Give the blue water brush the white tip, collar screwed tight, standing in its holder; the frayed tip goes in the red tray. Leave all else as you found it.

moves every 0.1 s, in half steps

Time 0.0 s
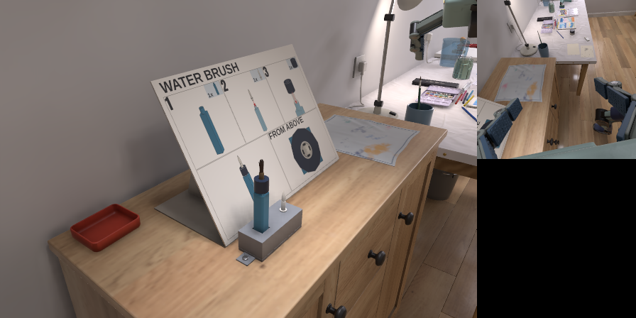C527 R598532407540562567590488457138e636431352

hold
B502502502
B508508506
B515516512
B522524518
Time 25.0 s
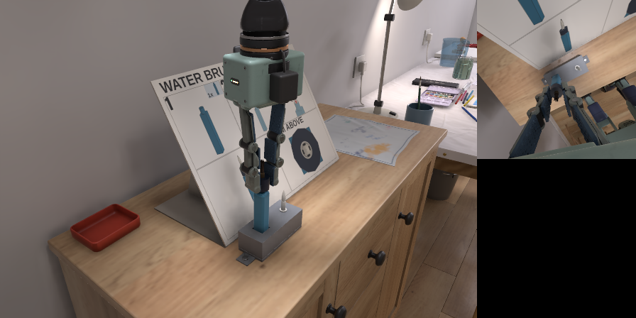C527 R509570371500600500575500566022e595481365

R499502498500476500500
hold
hold
R498502501500502500514
hold
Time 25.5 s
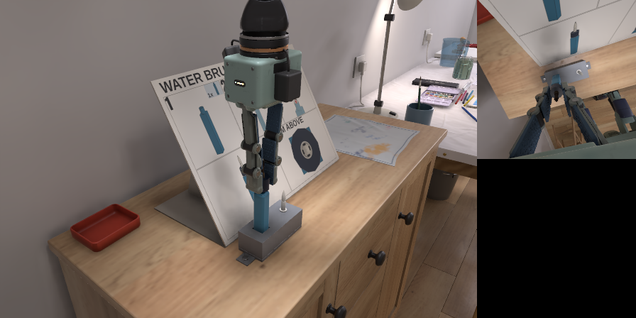C527 R508570371500600500568500574023e594482365

R500502500
hold
hold
hold
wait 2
R500500500500546500500
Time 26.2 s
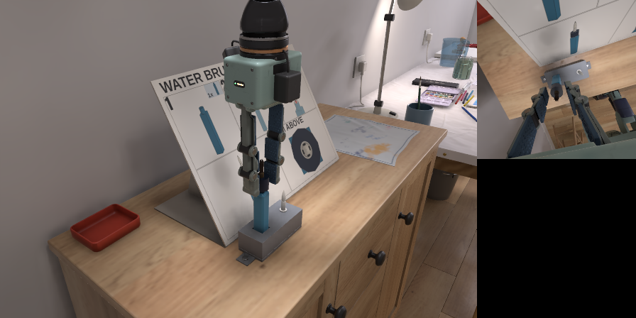C527 R508570371500600500568500573037e594482365

R500500500500592500500
R500500500498610501500
R500500500499610503500
R500500500500612500500
R499500498500610500500
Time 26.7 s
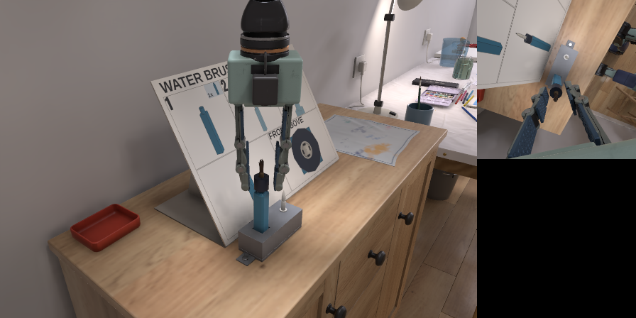C527 R508570371500600500599500487037e594481361

R498500501500612500500
R500500500498612501500
R500500500498612501500
R500500500500610500500
R500498500500612500500
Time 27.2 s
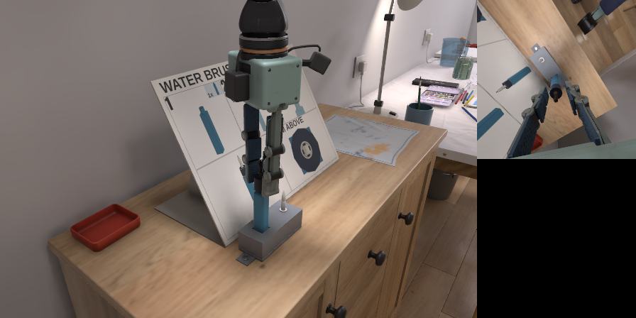C527 R508570371500600500539500408037e593480357

R500500500501612502500
R500500500501610502500
R500500500498610501500
R500500500498610501500
R500500500498612501500
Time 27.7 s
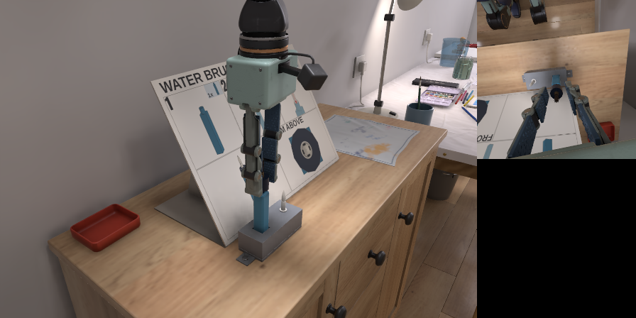C527 R508570371500600500439500421037e592480354

R500500500500612500500
R500500500500610500500
R500500500500610500500
R500500500501612502500
R500500500499612503500
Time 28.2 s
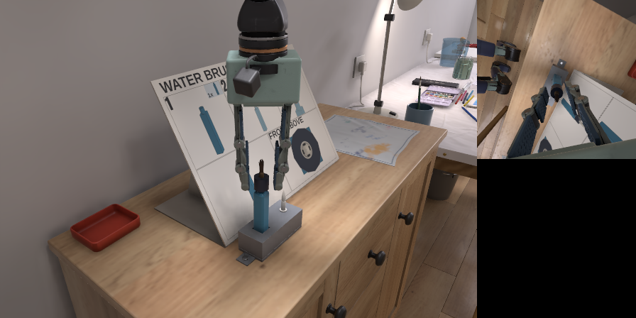C527 R508570371500600500401500513037e592480351

R500500500498610501500
R501500502500612500500
R500500500500602500500
R500500500501566502500
hold
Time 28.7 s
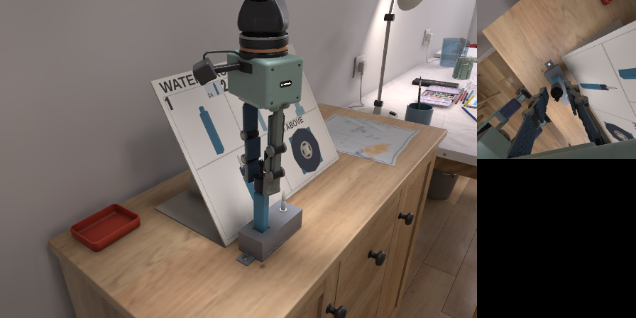C527 R508570371500600500448500586037e591480348

R500500500500502500500
hold
R500500500500500500463
hold
hold
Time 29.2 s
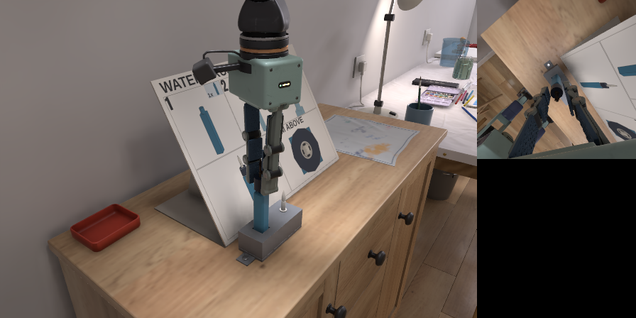C527 R508570371500600500450500586024e591480348

hold
hold
hold
R500500500500492500500
R500500500500454500500
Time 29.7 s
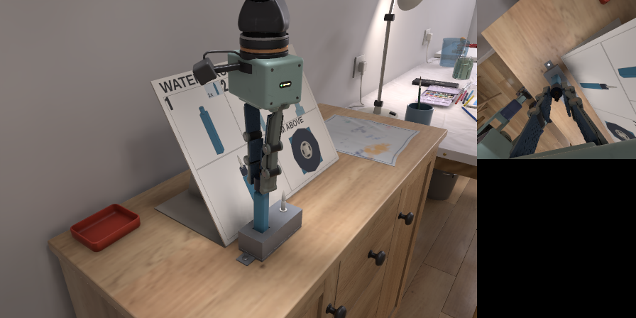C527 R508570371500600500444500583022e591480348

R500500500499412498500
R500500500499392498500
R500500500502390499500
R500500500502388499500
R500500500502390499500
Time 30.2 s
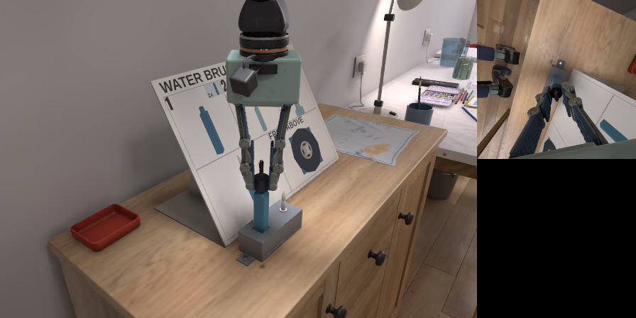C527 R508570371500600500400500498021e592480351

R500500500499388498500
R500500500500388500500
R500500500502390499500
R500498500502390499500
R500498500502388499500
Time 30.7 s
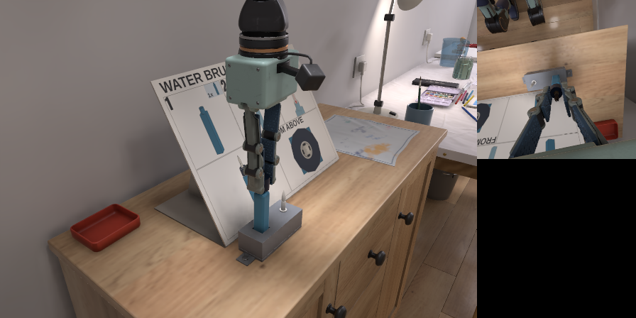C527 R508570371500600500452500412021e593480354

R500498500500390500500
R500500500500388500500
R498500501502388499500
R500500500502388499500
R500498500500388500500
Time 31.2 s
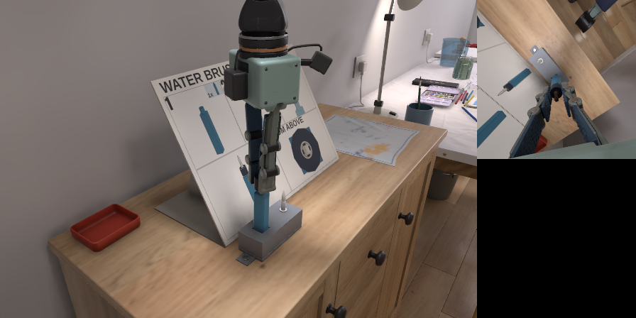C527 R508570371500600500552500414021e593480357

R500498500500388500500
R500498500502390499500
R500500500502388499500
R500500500500390500500
R500500500500390500500
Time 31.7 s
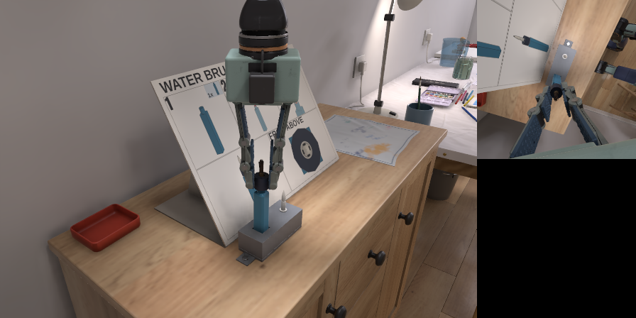C527 R508569371500600500600500502021e594481361

R500500500500390500500
R500500500500390500500
R500498500500394500500
R500494500500434500500
R500488500
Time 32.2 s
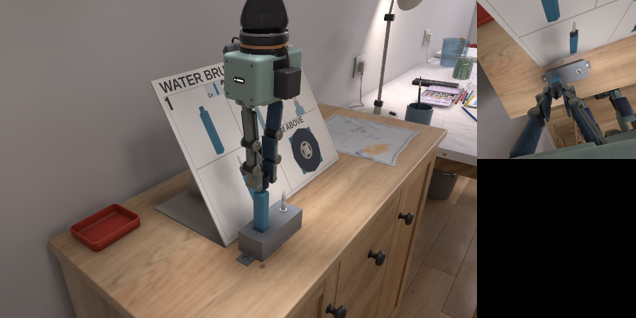C527 R508568371500600500568500574021e595481365

R500472500
R500460500
R500472500
R500492500
hold
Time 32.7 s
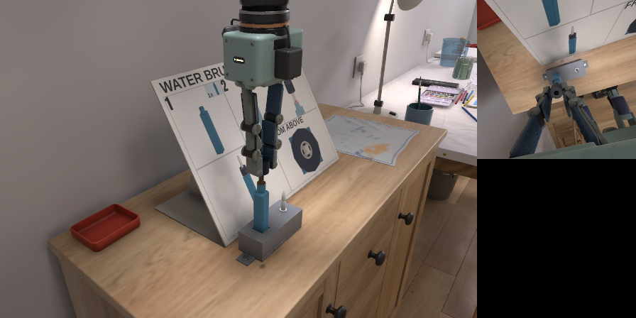C527 R508563371500600500568500573021e596481364

hold
R500472500
R506450504
R534464521502508499500
R560496541500514500500
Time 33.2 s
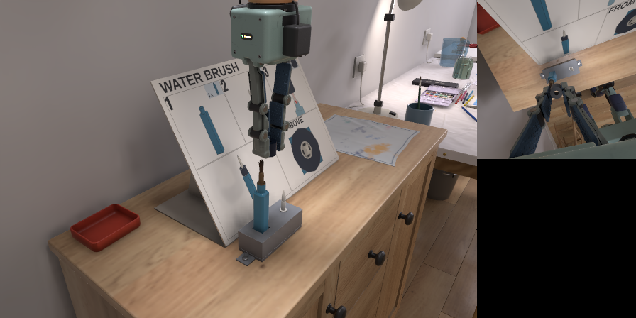C527 R513556374500600500571500571021e599479363

R575522551500518500500
R577540552499520498500
R572556550499520498500
R566564545500518500500
R560572539502518499500
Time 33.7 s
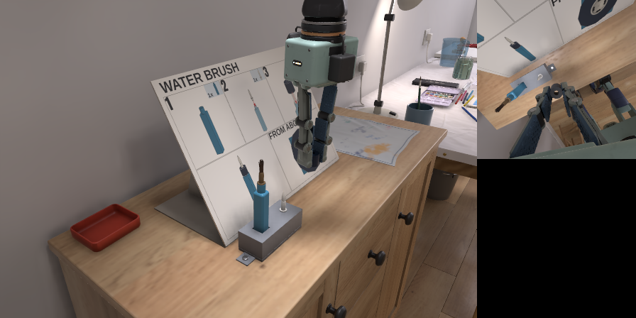C527 R532570387499600500582501557021e611475358

R551578534502518499500
R537580524499516498500
R528578517500516500500
R517572511500514500500
R508562505502510499500
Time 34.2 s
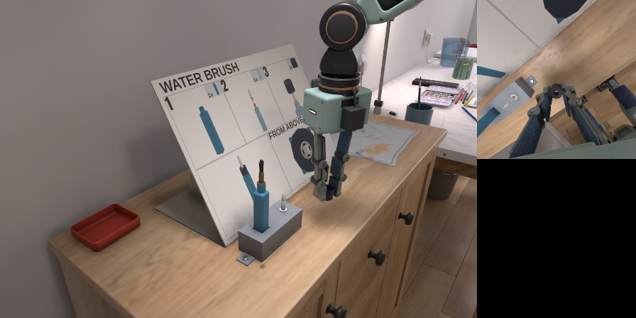C527 R540590393500600499590500544021e610476362

R503552501502506499500
R500540500
R500528500
R500520500
hold
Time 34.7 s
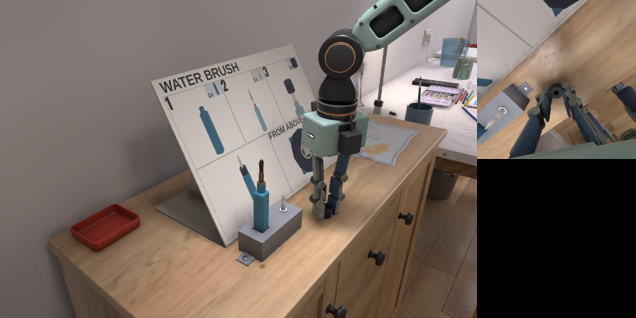C527 R540599393500600500590500543021e606478366

hold
R502502499500500500512
hold
hold
hold
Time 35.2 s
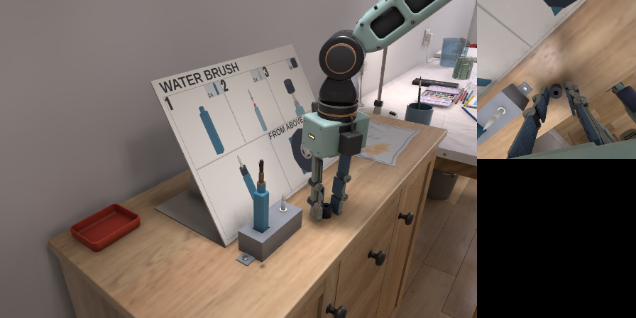C527 R540599393500600500590500543034e606478366

hold
Re494500489
Re488498479
Re487498477
Re488498481
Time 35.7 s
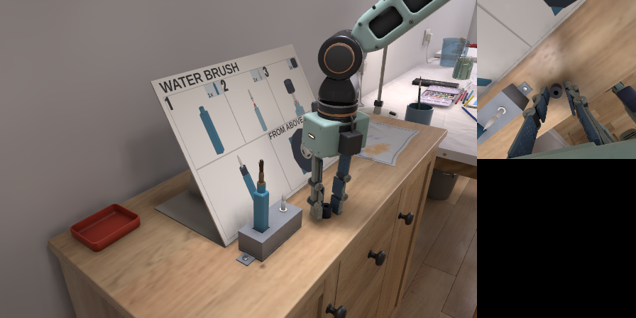C527 R540599393500600500590500543034e605477363

Re488500481
Re488500481
Re488500481
Re488500481
Re488500481
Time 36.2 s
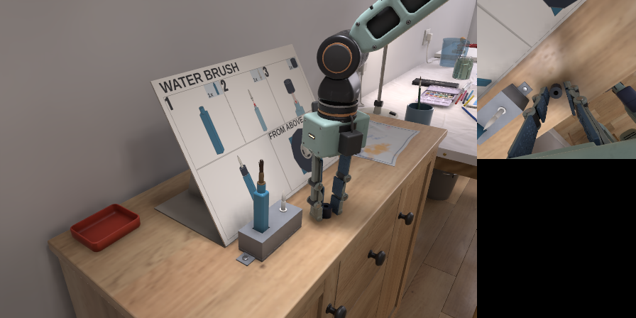C527 R540599393500600500590500543034e602477357

R500492500e495498481
R497466499503498503500e518492478
R493442494507492506500
R487434482513486512500
R479434472520480518500
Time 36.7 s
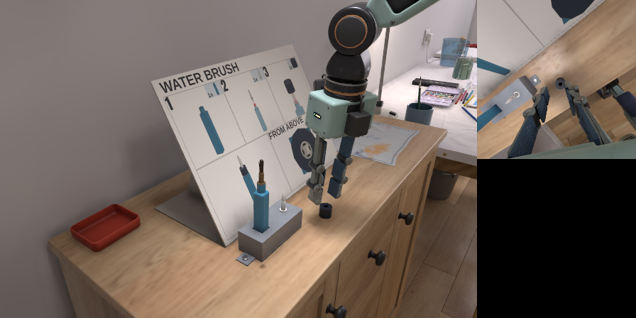C527 R538587390493599507587503550034e609474351

R472436466523476521500
R469438463523476521500
R466442461522478519500
R465442460522476519500
R464446460522476519500
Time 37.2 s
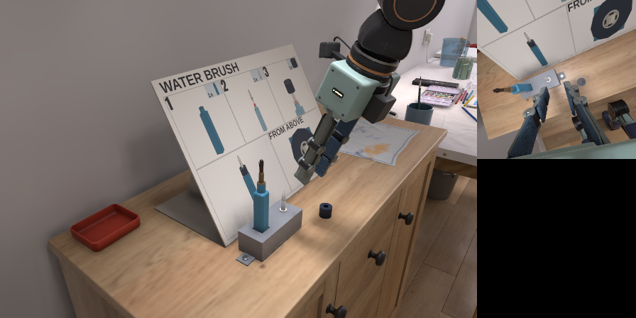C527 R529571380470592524572506569034e628472343

R459448460521478522500
R457452459521478522500
R453458460522476519500
R446476465522476519500
R443496474520480518500
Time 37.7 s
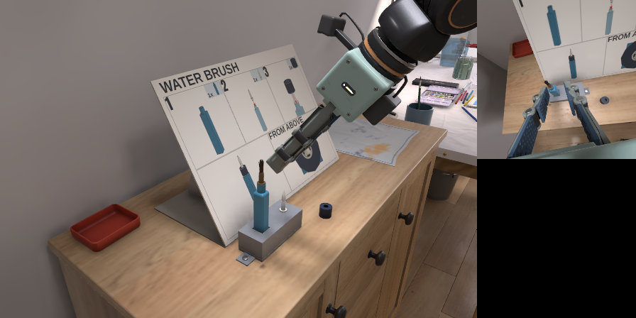C527 R516561370447578533555502583034e635472340

R455518489515484516500
R471532498511488511500
R484532504505492507500
R491520504
R497510503
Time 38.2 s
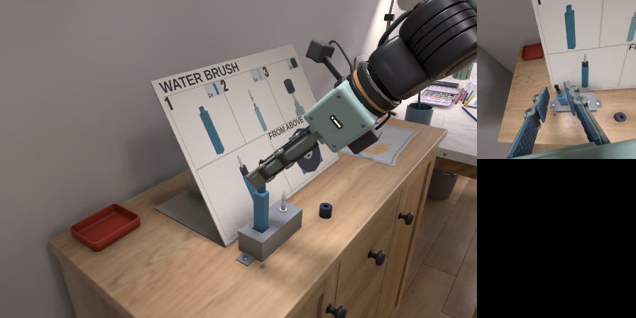C527 R510567370439572534549500587034e629472341

hold
hold
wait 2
R498500505
R497500510
hold
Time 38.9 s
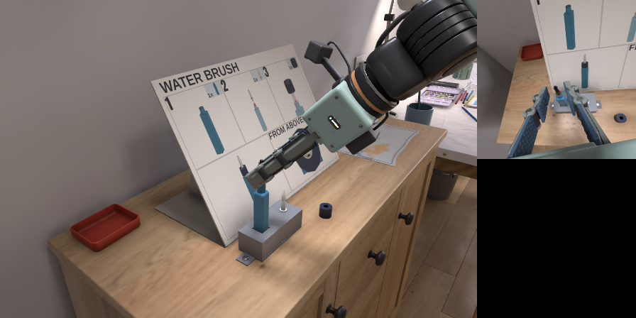C527 R510567371439572534549500587034e628472341

hold
hold
R500500500500500500466
hold
hold
hold
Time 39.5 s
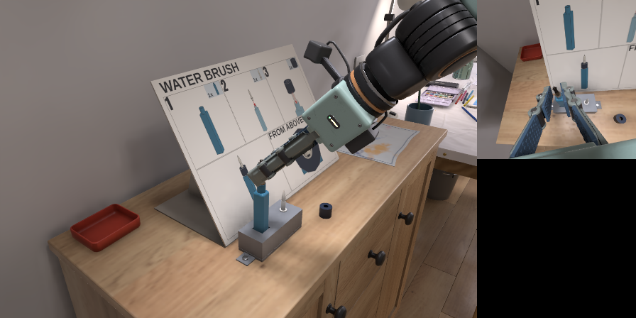C527 R510567371439572534549500587013e628472341

hold
hold
R500490500
R500472500
R487464494499502498500
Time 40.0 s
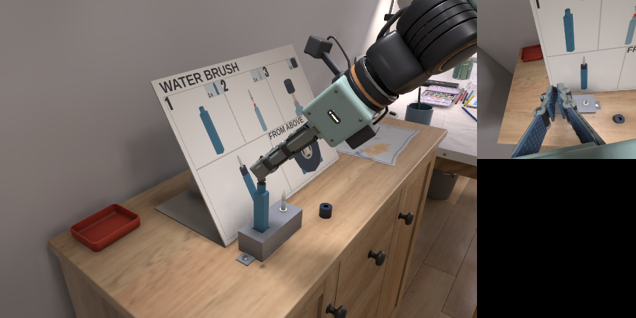C527 R510564371439572534549500587007e630472341

R465474486499504496500
R437498481497506493500
R417522478495506491500
R404540483493508492500
R398548491493508494500
